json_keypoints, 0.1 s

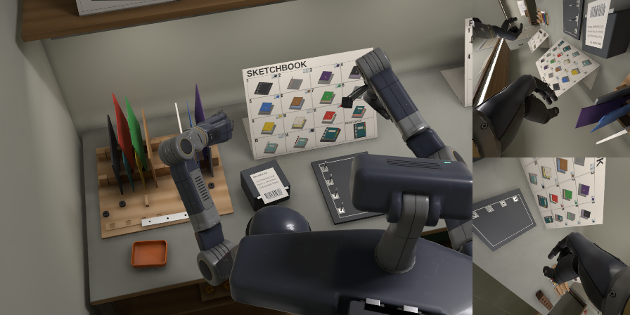R 631 2 289, -10 -65 -75, 72 47 -50, 9, tips 15 30 124, 15 64 126, 6 44 74, -10 40 66, -21 39 60. L 525 470 270, 81 34 -48, -37 93 4, 11, tips 15 -34 125, 24 -60 125, 6 -60 125, -10 -41 66, -21 -39 60. Base. Camera -486 124 1422, 61 18 -77, 23 -97 -4
{"right": {"points": [642.4, 80.3, 379.8, 620.0, -4.7, 296.8, 641.0, 9.1, 282.1], "thumb": [14.9, 29.6, 124.2], "index": [15.2, 63.6, 125.5], "middle": [6.4, 43.8, 74.1], "ring": [-9.6, 40.0, 66.2], "little": [-21.3, 39.3, 59.6]}, "left": {"points": [427.9, 429.1, 328.3, 518.7, 484.7, 270.7, 530.3, 455.6, 269.5], "thumb": [15.2, -33.7, 124.6], "index": [23.5, -59.8, 125.3], "middle": [6.3, -60.3, 125.5], "ring": [-9.7, -40.6, 66.4], "little": [-21.3, -39.2, 59.7]}, "base": [0.0, 0.0, 0.000]}

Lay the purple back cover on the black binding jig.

{"right": {"points": [642.0, 79.2, 379.9, 619.7, -5.7, 296.9, 640.9, 8.0, 282.3], "thumb": [14.9, 29.9, 124.2], "index": [15.5, 63.7, 125.7], "middle": [6.4, 43.7, 74.1], "ring": [-9.6, 40.0, 65.8], "little": [-21.1, 39.3, 59.7]}, "left": {"points": [443.3, 461.5, 306.6, 538.0, 517.1, 255.9, 548.9, 487.8, 253.8], "thumb": [15.0, -33.6, 124.9], "index": [23.5, -59.7, 125.3], "middle": [6.5, -60.6, 125.8], "ring": [-9.8, -40.7, 66.6], "little": [-21.3, -39.2, 59.8]}, "base": [-0.1, -0.2, 0.000]}
